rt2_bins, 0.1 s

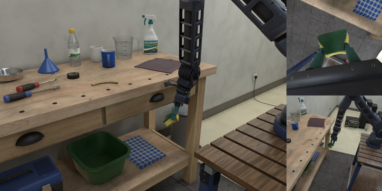R 666 1 484, 12 25 -96, 60 -79 -13, 57. Camera -74 772 1021, 73 -57 -38, -62 -79 0

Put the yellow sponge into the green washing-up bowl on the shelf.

0 128 134 118 126 129 129 130
